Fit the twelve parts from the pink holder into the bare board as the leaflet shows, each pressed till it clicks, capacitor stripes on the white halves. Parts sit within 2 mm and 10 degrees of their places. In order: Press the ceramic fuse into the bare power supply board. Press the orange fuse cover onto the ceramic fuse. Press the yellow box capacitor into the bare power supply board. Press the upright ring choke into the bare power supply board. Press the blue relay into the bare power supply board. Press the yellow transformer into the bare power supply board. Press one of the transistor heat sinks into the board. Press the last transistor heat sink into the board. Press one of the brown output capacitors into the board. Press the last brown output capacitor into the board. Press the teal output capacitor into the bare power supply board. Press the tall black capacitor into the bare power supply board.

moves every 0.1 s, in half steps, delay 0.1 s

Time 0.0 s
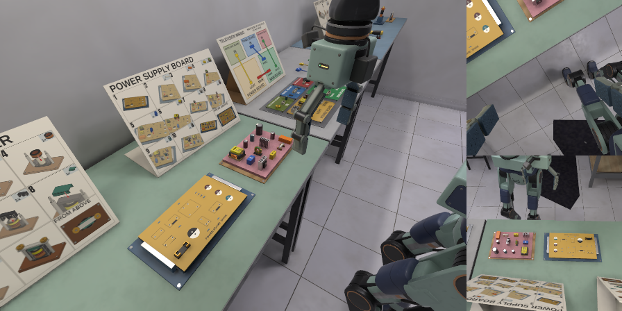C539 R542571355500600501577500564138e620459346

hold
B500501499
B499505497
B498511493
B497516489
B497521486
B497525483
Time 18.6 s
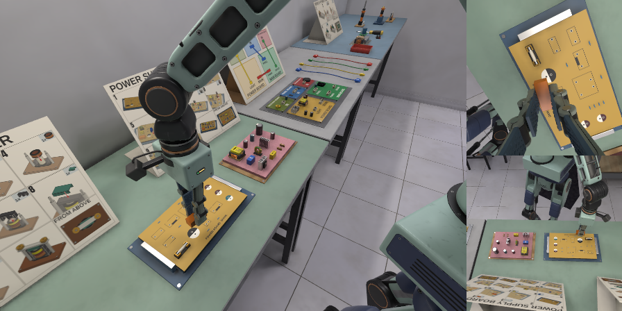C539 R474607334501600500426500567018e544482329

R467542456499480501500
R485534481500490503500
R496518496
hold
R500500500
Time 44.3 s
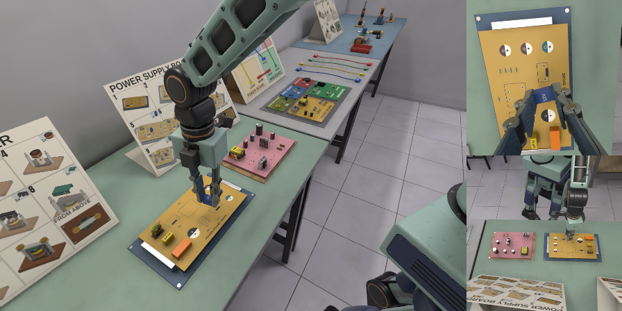C539 R480611349501600500589499454027e539486312

R488530478500518503500
R497516494
hold
R500500500
R500500500
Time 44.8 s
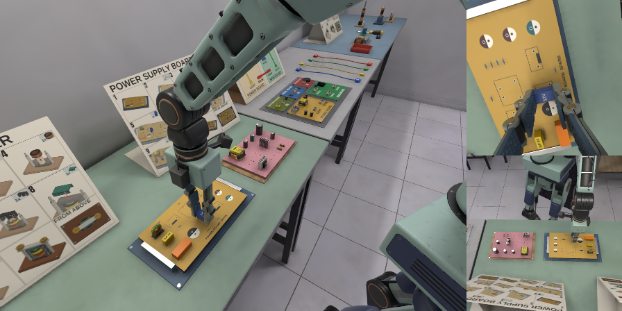C539 R477616345500600500582500443027e535490307

hold
R501504501
R501506501
R501510501
R500510500
R500512500
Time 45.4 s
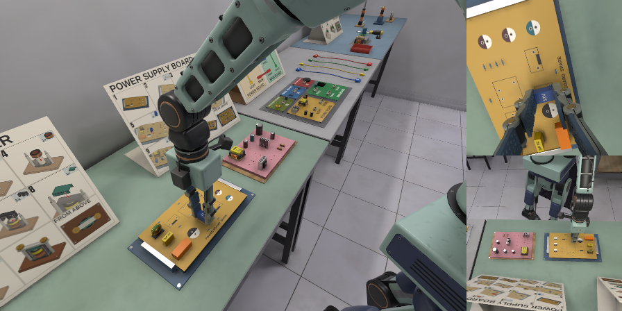C539 R478618345500600500582500443027e535490308

R500512500
hold
hold
R500512500
R500520500
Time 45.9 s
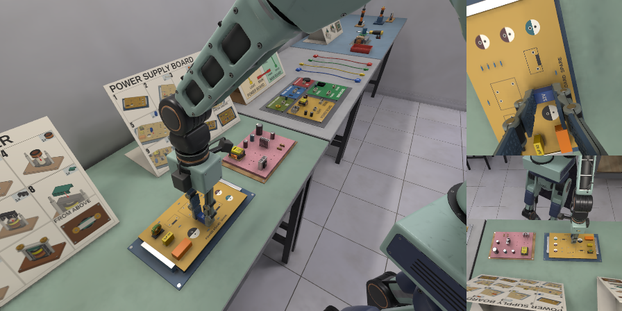C539 R478619345500600500582500443027e534491308

hold
hold
R500506500
R500496500
R500494500
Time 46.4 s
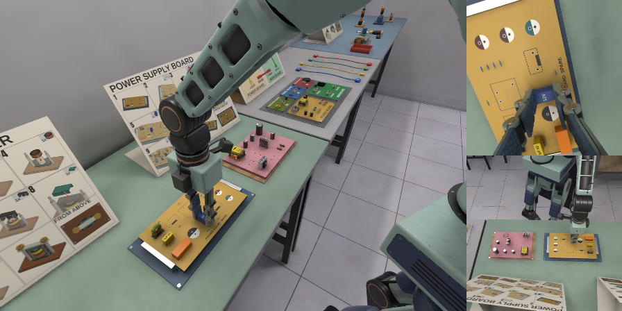C539 R478619345500600500582500443027e534492308

hold
hold
R500494500500500500510
R500494500500500500508
hold
hold
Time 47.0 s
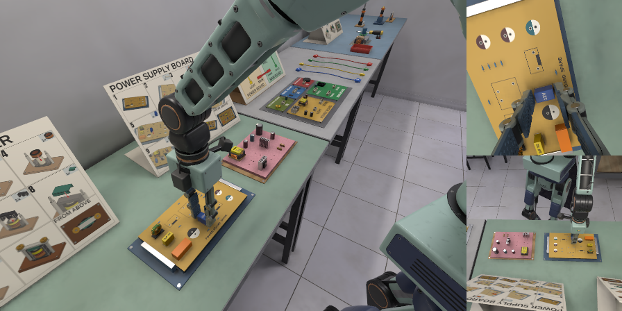C539 R478618345500600500582500443035e534491308

R500492500
R500476500
R503456508500494500510
R508438521500484500500
R517438549500466500500
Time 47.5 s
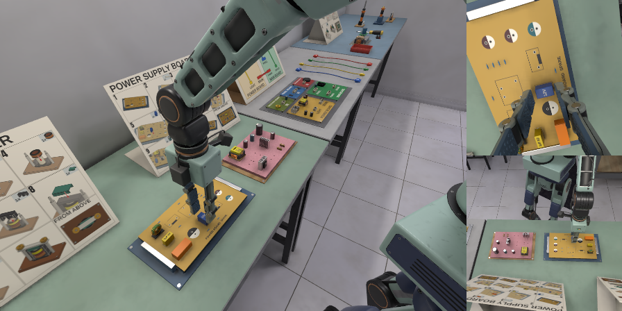C539 R478613346500600500583500445037e536488308

R527448582500442500500
R535468606499428499500
R537484616500422500500e513494575
R537496616500418500500
R536502612500418500500
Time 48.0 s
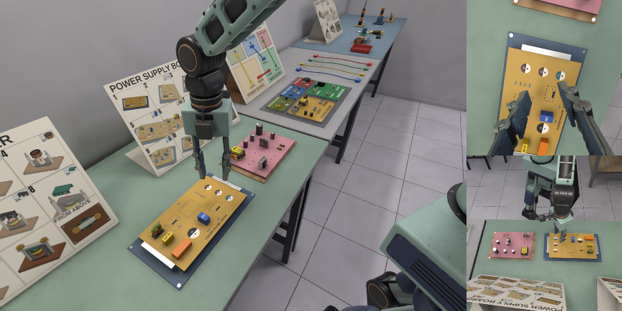C539 R484602365500600500599500488045e543482323

R538508615501420499500
R540516616501420501500
R535526606501424501500
R532536598501430501500
R524540574500446500500
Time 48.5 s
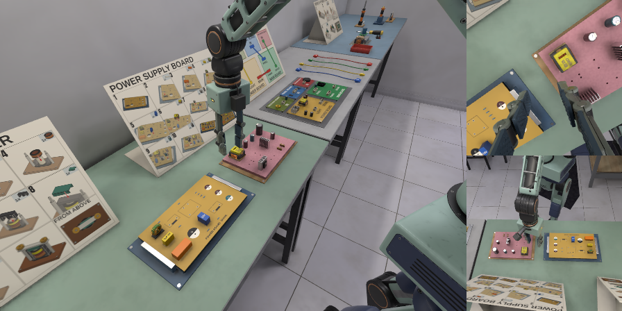C539 R496605398500600500577500564045e547486345

R514538543500470500500
R505526518503488500500
R499510504503496500500
R501502499
hold
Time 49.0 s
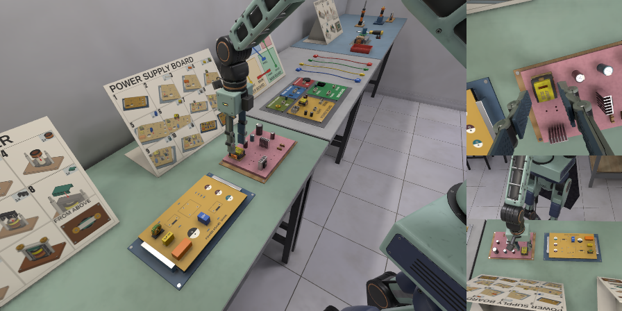C539 R499613409500600500557500582045e547492355

R500500500
R500506500
R500518500
R500526500
R499528501
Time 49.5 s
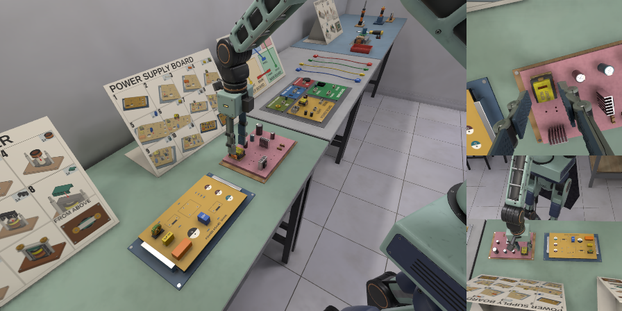C539 R500614409500600500557500582045e547493355

R500522500
R500516500
R500508500
hold
R500500500500500500460
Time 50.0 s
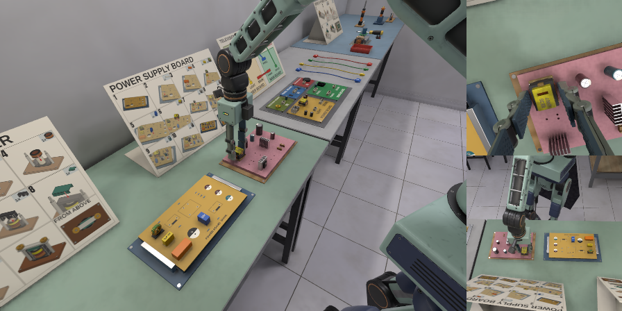C539 R499620409500600500557500582045e545495356

R500500500500500500460
R501500501500500500460
R501500501500500500464
R500500500
hold
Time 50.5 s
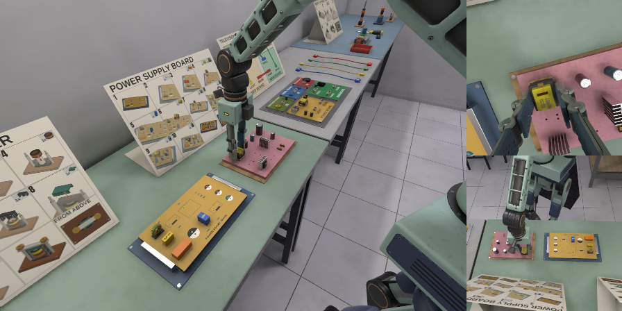C539 R500620409500600500557500582035e545495356

R499492499
R499478499
R492458488500512500500
R480442465500530500500
R464440439500548500500
R453452418500564500500
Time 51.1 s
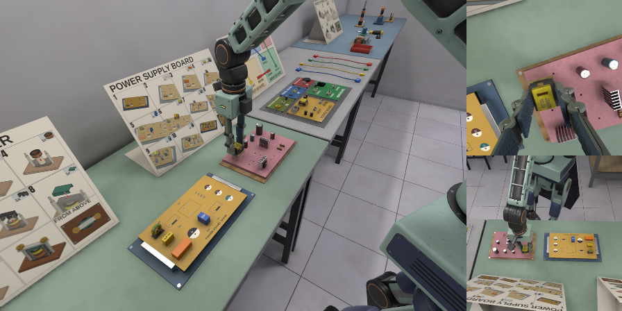C539 R498614407500600500562500578035e546491352

R448468411499572499500
R447480410499576499500e472496425
R445492409500576500500
R445500409500576500500
R447508410500576500500
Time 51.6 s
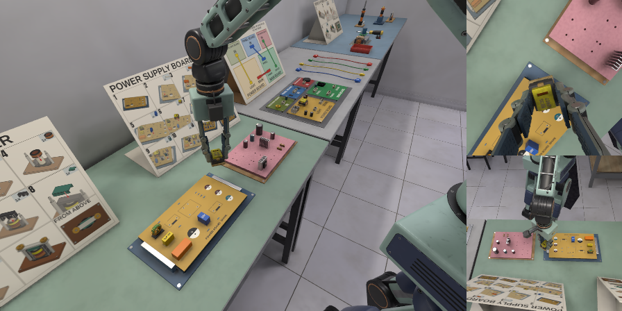C539 R483603382500600500598500520035e540487332

R447516410500576500500
R449526414500572500500
R455536425499562501500
R468540446499546501500
R482536470499526501500
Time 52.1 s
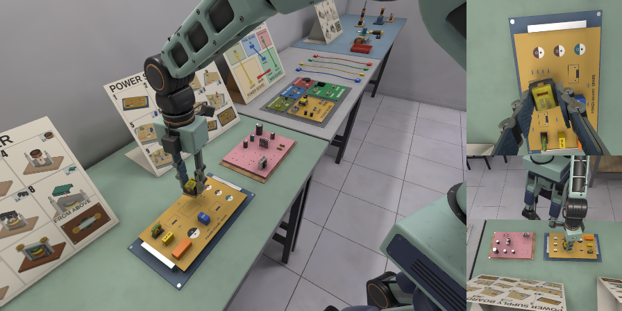C539 R471608361501600500591500459035e532494316

R491524486499512501500
hold
hold
hold
hold
R501504501
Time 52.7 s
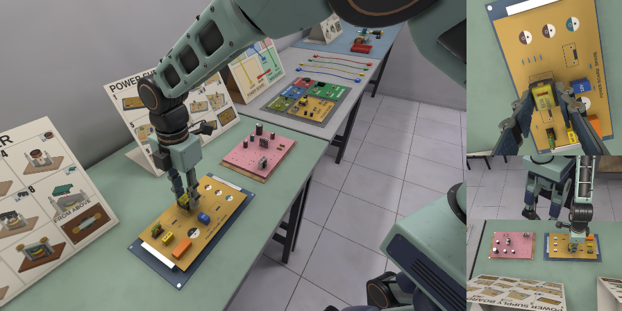C539 R467614355500600500583500444035e530497314

R501508501
R501510501500502500500
R501510501
R500512500
R500512500
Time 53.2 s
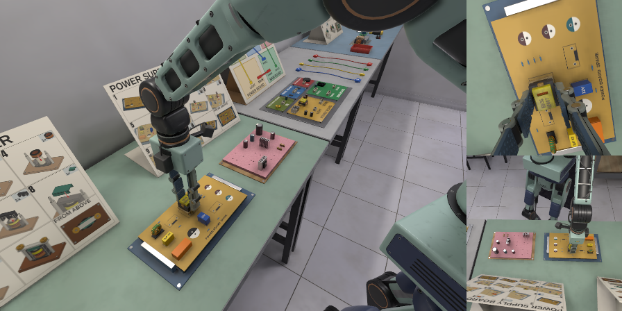C539 R467616355500600500582500443035e529498314

hold
hold
R500514500
R500522500
R500524500
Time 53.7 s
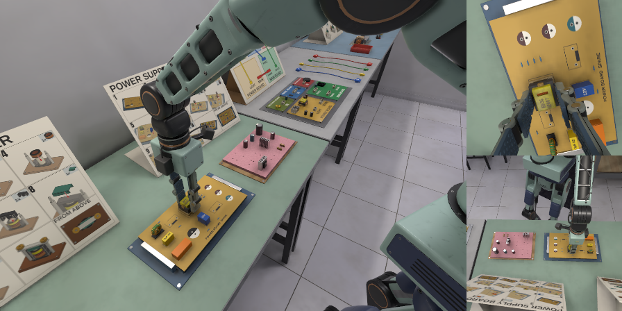C539 R467618355500600500582500443035e529499315

R500522500501500499500
R500508500
R500496500
R500494500
hold
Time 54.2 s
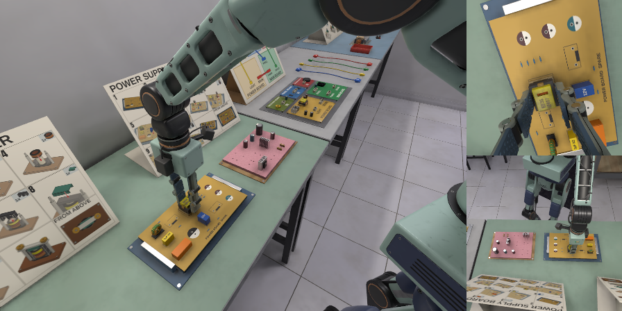C539 R467618355500600500582500443035e529499314

hold
R500494500500500500510
R500494500500500500508
hold
hold
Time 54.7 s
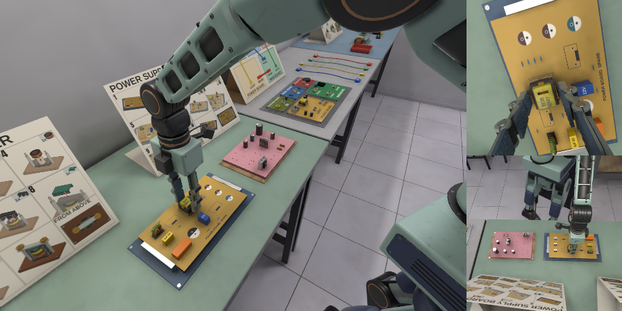C539 R467617355499600500582500443043e529498314

R500494500
R500480500
R501466501500498500500
R504460504e512482492
R515464516500490500485
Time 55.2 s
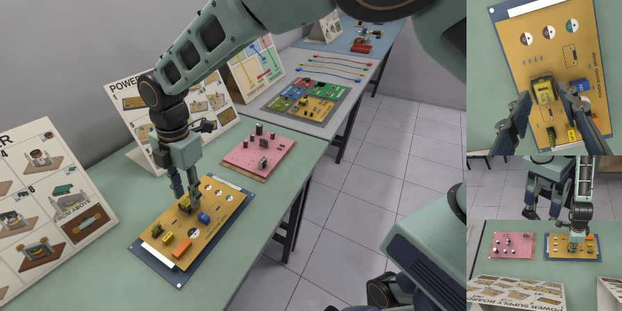C539 R467612356500600500583500444043e530496314

R530474536500476500500
R548480560500460500500
R565484580500448500500
R577488590500440500500
R579494595500436500500
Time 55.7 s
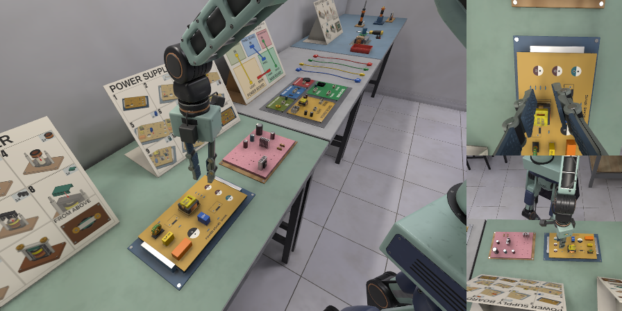C539 R480606370499600500596501474028e537489321

R580498596501434499500
R579498595501436499500
R579500595501436499500
R580502599500434500500
R580506596499434499500
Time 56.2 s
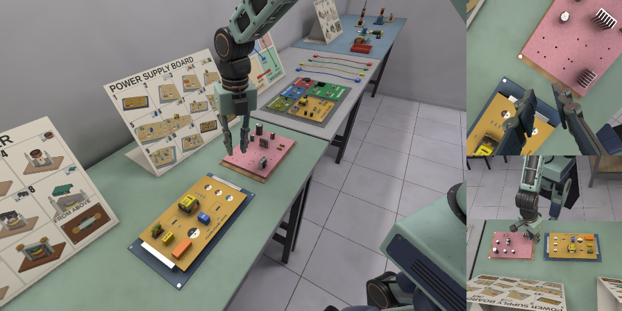C539 R501605396500600501594500534028e547483339

R579510595501436499500
R573518586501440499500e529510560
R564524575500448500500e523516554
R546526556500462500500
R527524533500478500500
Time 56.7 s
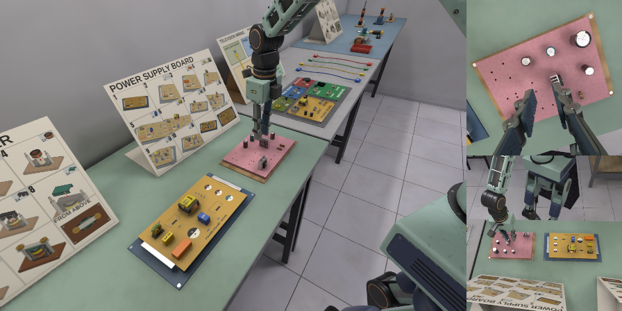C539 R521609419500600500563500578028e556485357

R512518517503488500500
hold
hold
hold
hold
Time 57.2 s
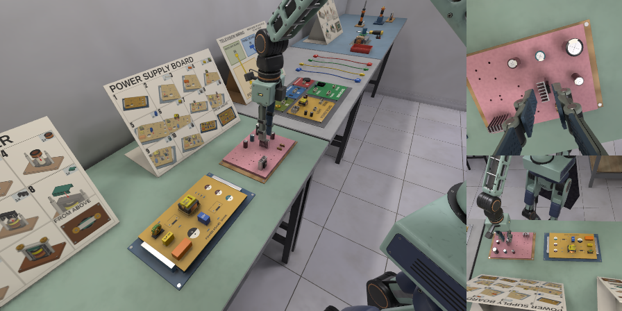C539 R523612422500600500557500582028e558487361

R500512500
R501524501
R501532501
R500532500
R499522499
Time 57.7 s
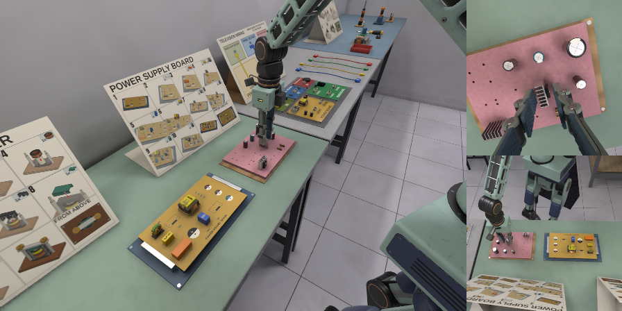C539 R524618422500600500557500582028e557489363

R500512500
R500504500
R500502500500500500472
hold
hold
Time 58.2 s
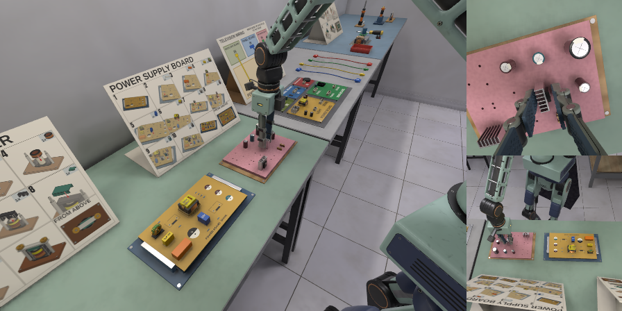C539 R524620422500600501557500582021e556491364

hold
R500498500
R499482499
R497464494500504500500
R481440477500514500500
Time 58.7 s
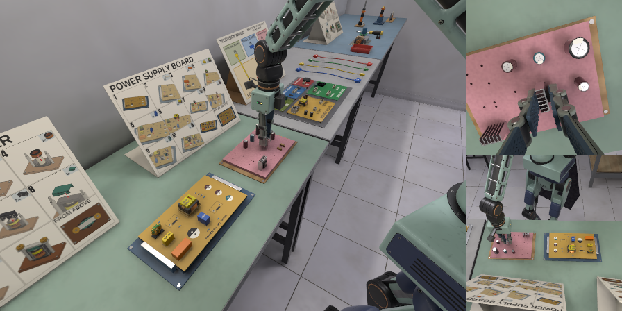C539 R523618422500600501557500582017e556490363

R461426453500526500500
R439436427499542499500
R423458407499552499500
R413480400499558499500
R412492397500560500500
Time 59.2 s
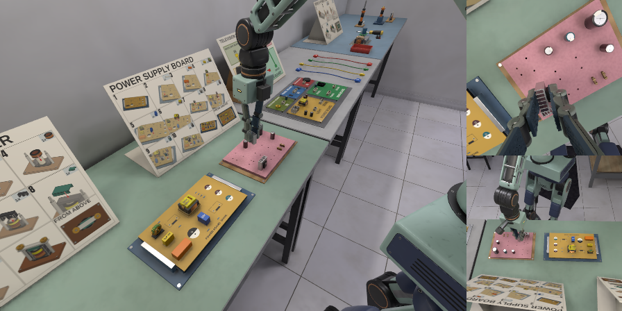C539 R509603404500600501582500558017e554482349

R412500397499562501500
R412502397499562501500
R413500400500560500500e456520430
R411500396499560501500e456526427
R410500395499560501500e460528431
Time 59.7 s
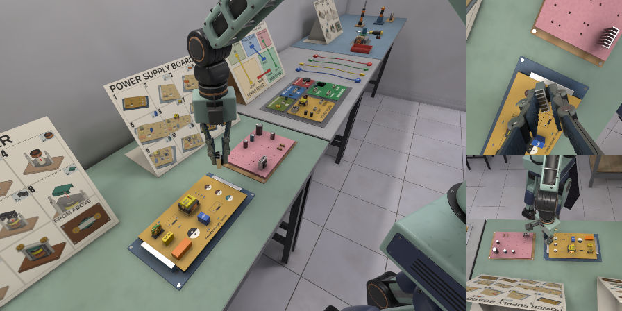C539 R484603377500600500600500504017e542484330

R414502399500560500500
R414506399500560500500
R418514403499558501500
R436532425499546501500
R459550454499530501500
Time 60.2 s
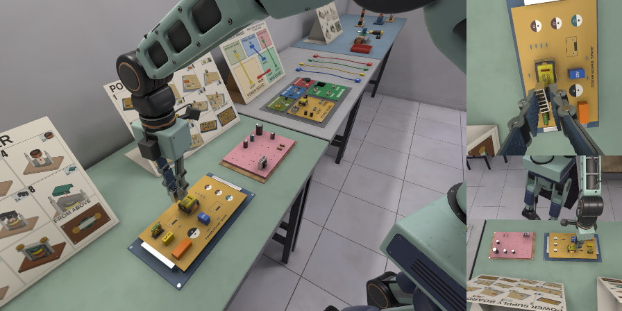C539 R461605350500600500587500451017e532494313

R481552480
R494540495500504503500
R501522501
hold
hold
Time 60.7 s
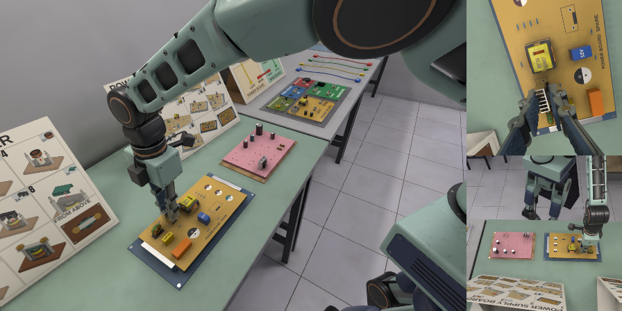C539 R458615346500600500582500443017e527502310

hold
R499504501
R500508503
R500510503
R500510500
R500512500
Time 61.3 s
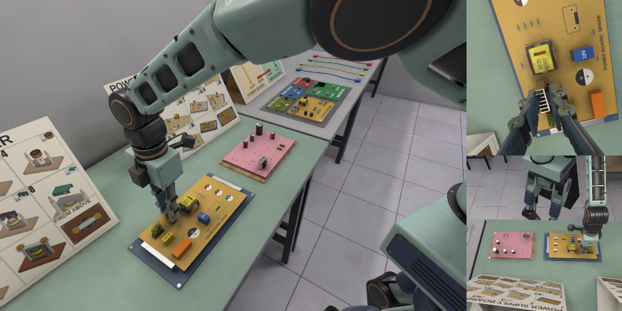C539 R458616346500600500582500443017e526503310

R500512500
hold
hold
R500514500
R500522500
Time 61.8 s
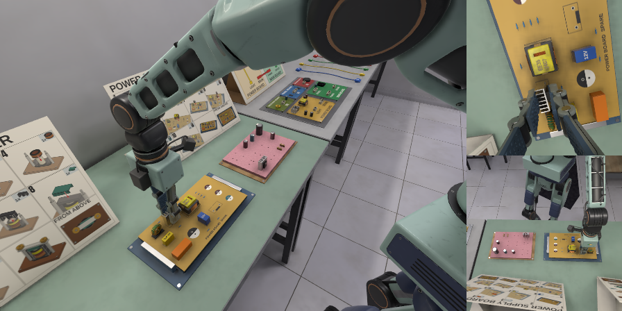C539 R458618346500600500582500443017e526504310

R500522500
hold
R499508501
R499496501
R499494501
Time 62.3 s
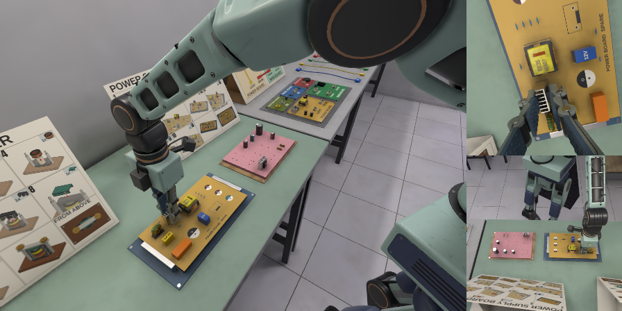C539 R458618346500600500582500443017e526504310

hold
hold
R499494501500500500510
R499494501500500500508
hold
hold
